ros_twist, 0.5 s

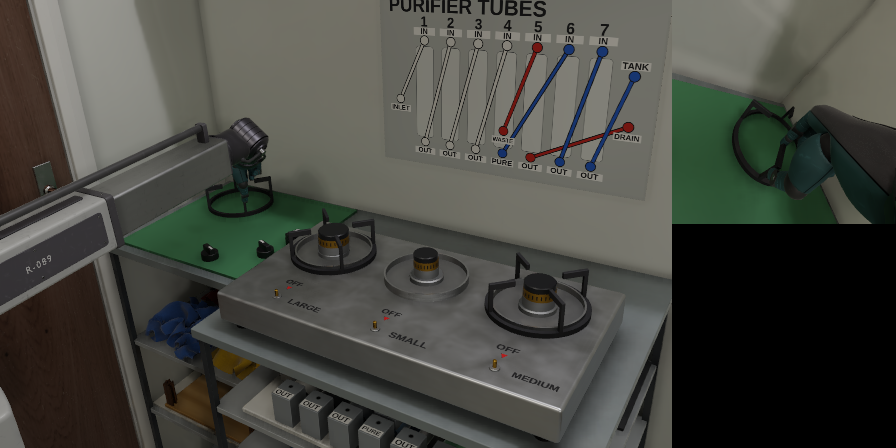R 890 142 66, 11 13 -99, 65 74 17, 17, tips 14 20 122, 16 72 123, 7 32 77, -8 29 70, -17 30 60. Base. Camera -216 -939 706, 73 53 -44, 56 -82 -7

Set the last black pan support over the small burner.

twist: {linear: {x: -0.023, y: -0.057, z: 0.111}, angular: {x: -0.01, y: 0.01, z: -0.18}}
gripper: {position: 0.001}
thumb: {thumb_x: 0.002, thumb_y: 0.000, thumb_z: 0.001}
index: {index_x: 0.000, index_y: 0.000, index_z: 0.000}
middle: {middle_x: 0.000, middle_y: -0.001, middle_z: -0.007}
ring: {ring_x: 0.000, ring_y: 0.000, ring_z: -0.009}
little: {little_x: -0.001, little_y: 0.000, little_z: -0.002}
cmd_vel: {linear: {x: 0.000, y: 0.000}, angular: {z: 0.000}}
